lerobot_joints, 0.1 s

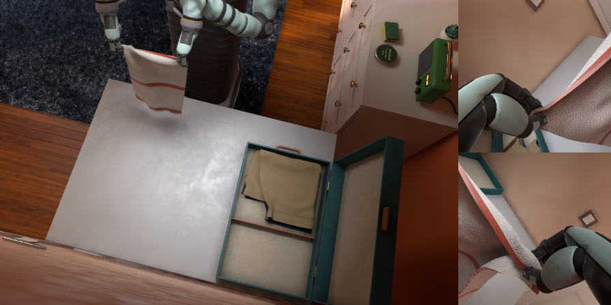R joints 50 52 -39 115 77 -93 71, 488 -156 448, 6 2 -100, 95 32 7, 0, tips 13 37 101, 18 48 105, 3 46 104. L joints 46 14 -31 112 64 -142 102, 475 58 449, 8 1 -100, -100 -4 -8, 0, tips 13 -38 103, 18 -47 106, 3 -43 104. Torso joints 455. Base. Camera 1087 303 1495, -32 -2 -95, -26 96 7
{"right_j1.pos": 50.1, "right_j2.pos": 52.1, "right_j3.pos": -39.5, "right_j4.pos": 115.3, "right_j5.pos": 76.6, "right_j6.pos": -93.3, "right_j7.pos": 70.6, "right_grip.pos": 0, "right_thumb_x.pos": 12.7, "right_thumb_y.pos": 37.4, "right_thumb_z.pos": 101.5, "right_index_x.pos": 18.0, "right_index_y.pos": 48.4, "right_index_z.pos": 105.0, "right_middle_x.pos": 3.2, "right_middle_y.pos": 46.0, "right_middle_z.pos": 104.1, "left_j1.pos": 45.7, "left_j2.pos": 13.8, "left_j3.pos": -30.5, "left_j4.pos": 111.7, "left_j5.pos": 63.8, "left_j6.pos": -141.9, "left_j7.pos": 102.3, "left_grip.pos": 0, "left_thumb_x.pos": 13.3, "left_thumb_y.pos": -37.7, "left_thumb_z.pos": 102.5, "left_index_x.pos": 18.0, "left_index_y.pos": -47.1, "left_index_z.pos": 105.6, "left_middle_x.pos": 3.2, "left_middle_y.pos": -43.4, "left_middle_z.pos": 103.5, "t1.pos": 454.6, "forward.pos": 0.0, "left.pos": 0.0, "turn_left.pos": 0.0}

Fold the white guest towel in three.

{"right_j1.pos": 49.3, "right_j2.pos": 52.4, "right_j3.pos": -39.2, "right_j4.pos": 115.0, "right_j5.pos": 78.2, "right_j6.pos": -91.1, "right_j7.pos": 64.7, "right_grip.pos": 0, "right_thumb_x.pos": 16.6, "right_thumb_y.pos": 59.6, "right_thumb_z.pos": 89.3, "right_index_x.pos": 16.5, "right_index_y.pos": 28.4, "right_index_z.pos": 94.9, "right_middle_x.pos": 4.0, "right_middle_y.pos": 38.4, "right_middle_z.pos": 100.3, "left_j1.pos": 44.8, "left_j2.pos": 14.7, "left_j3.pos": -31.1, "left_j4.pos": 112.3, "left_j5.pos": 63.2, "left_j6.pos": -140.3, "left_j7.pos": 101.3, "left_grip.pos": 0, "left_thumb_x.pos": 16.7, "left_thumb_y.pos": -62.1, "left_thumb_z.pos": 88.3, "left_index_x.pos": 16.3, "left_index_y.pos": -25.7, "left_index_z.pos": 94.9, "left_middle_x.pos": 4.1, "left_middle_y.pos": -37.5, "left_middle_z.pos": 100.4, "t1.pos": 454.6, "forward.pos": 0.0, "left.pos": 0.0, "turn_left.pos": 0.0}
